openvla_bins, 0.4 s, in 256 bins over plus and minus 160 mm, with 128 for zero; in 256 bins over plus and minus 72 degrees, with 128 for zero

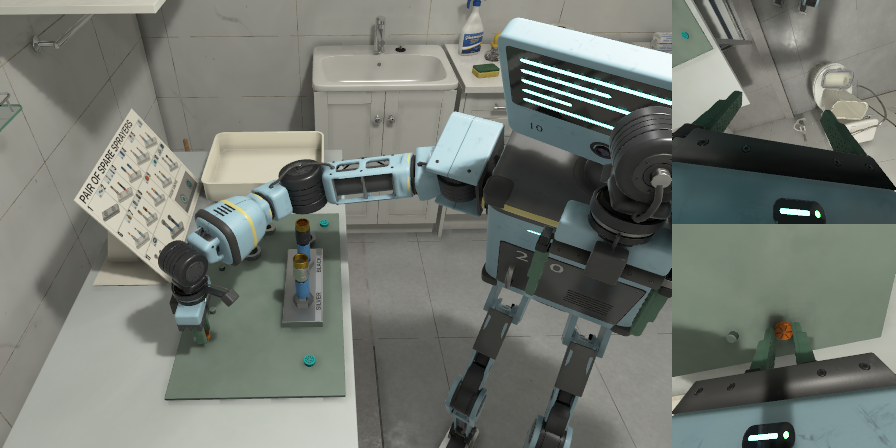R -288 234 1091, 1 77 64, 0 64 -77, 23. L 298 95 606, 0 77 64, 85 33 -40, 110. Base. Camera 912, 0 -77 -64

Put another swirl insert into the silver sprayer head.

154 92 113 128 127 127 50 128 128 128 128 128 128 255 128 128 128
